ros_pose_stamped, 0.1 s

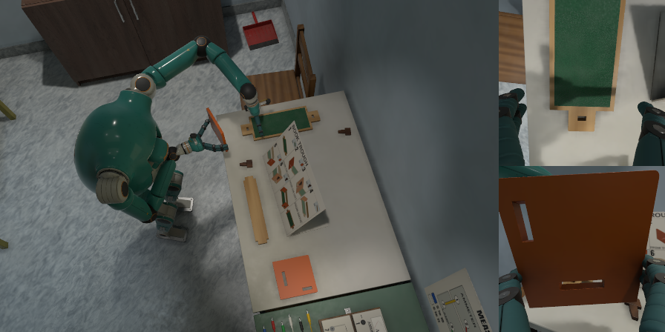R 389 154 152, 83 56 0, 55 -83 6, 126, tips 0 -88 137, 12 86 139, -12 86 139. L 555 292 72, 15 0 -99, 31 -95 4, 126, tips 0 88 137, 12 -87 139, -12 -87 139. Base. Camera 743 -775 1827, -10 42 -90, 99 12 -6
right_pose: {position: {x: 0.3891, y: 0.1543, z: 0.1516}, orientation: {x: -0.671, y: -0.226, z: -0.681, w: 0.184}}
right_gripper: {position: 0.1261}
right_thumb: {thumb_x: 0.0000, thumb_y: -0.0885, thumb_z: 0.1369}
right_index: {index_x: 0.0115, index_y: 0.0861, index_z: 0.1391}
right_middle: {middle_x: -0.0115, middle_y: 0.0861, middle_z: 0.1390}
left_pose: {position: {x: 0.5546, y: 0.2921, z: 0.0719}, orientation: {x: 0.985, y: 0.157, z: 0.075, w: 0.010}}
left_gripper: {position: 0.1261}
left_thumb: {thumb_x: 0.0000, thumb_y: 0.0882, thumb_z: 0.1374}
left_index: {index_x: 0.0115, index_y: -0.0869, index_z: 0.1390}
left_middle: {middle_x: -0.0115, middle_y: -0.0869, middle_z: 0.1390}
base: {forward: 0.0000, left: 0.0000, turn_left: 0.000}

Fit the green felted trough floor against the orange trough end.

right_pose: {position: {x: 0.3891, y: 0.1542, z: 0.1521}, orientation: {x: -0.671, y: -0.226, z: -0.681, w: 0.185}}
right_thumb: {thumb_x: 0.0000, thumb_y: -0.0626, thumb_z: 0.1478}
right_index: {index_x: 0.0115, index_y: 0.0650, index_z: 0.1479}
right_middle: {middle_x: -0.0115, middle_y: 0.0651, middle_z: 0.1475}
left_pose: {position: {x: 0.5713, y: 0.2906, z: 0.0578}, orientation: {x: 0.987, y: 0.157, z: 0.015, w: -0.003}}
left_thumb: {thumb_x: 0.0000, thumb_y: 0.0877, thumb_z: 0.1373}
left_index: {index_x: 0.0115, index_y: -0.0872, index_z: 0.1389}
left_middle: {middle_x: -0.0115, middle_y: -0.0872, middle_z: 0.1388}
base: {forward: 0.0002, left: -0.0001, turn_left: 0.000}
